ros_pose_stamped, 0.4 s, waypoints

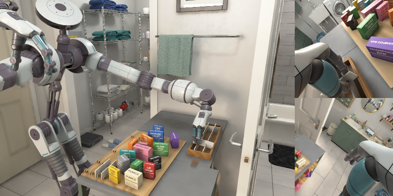R 405 -563 1390, 0 0 -100, 100 0 0, 119, tips 21 -14 152, 30 130 154, 6 130 155. L 868 80 889, 6 -2 -100, 17 99 -1, 12, tips 21 -42 153, 34 -75 155, 9 -75 155. Base. Camera 951 -1081 1490, -31 90 -29, 95 32 -1
right_pose: {position: {x: 0.4048, y: -0.5629, z: 1.3902}, orientation: {x: -0.707, y: -0.707, z: 0.000, w: 0.001}}
right_gripper: {position: 0.1190}
right_thumb: {thumb_x: 0.0213, thumb_y: -0.0136, thumb_z: 0.1519}
right_index: {index_x: 0.0300, index_y: 0.1296, index_z: 0.1536}
right_middle: {middle_x: 0.0057, middle_y: 0.1302, middle_z: 0.1545}
left_pose: {position: {x: 0.8682, y: 0.0797, z: 0.8887}, orientation: {x: 0.083, y: 0.996, z: -0.006, w: 0.029}}
left_gripper: {position: 0.0124}
left_thumb: {thumb_x: 0.0214, thumb_y: -0.0420, thumb_z: 0.1529}
left_index: {index_x: 0.0336, index_y: -0.0747, index_z: 0.1548}
left_middle: {middle_x: 0.0090, middle_y: -0.0749, middle_z: 0.1546}
base: {forward: 0.0000, left: 0.0000, turn_left: 0.000}

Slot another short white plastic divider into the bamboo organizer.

right_pose: {position: {x: 0.4052, y: -0.5627, z: 1.3903}, orientation: {x: -0.707, y: -0.707, z: -0.001, w: 0.001}}
left_pose: {position: {x: 0.8791, y: 0.0791, z: 0.8907}, orientation: {x: 0.077, y: 0.997, z: 0.003, w: -0.029}}
left_gripper: {position: 0.0129}
left_thumb: {thumb_x: 0.0212, thumb_y: -0.0414, thumb_z: 0.1531}
left_index: {index_x: 0.0332, index_y: -0.0743, index_z: 0.1547}
left_middle: {middle_x: 0.0090, middle_y: -0.0753, middle_z: 0.1546}
base: {forward: 0.0001, left: -0.0001, turn_left: 0.000}
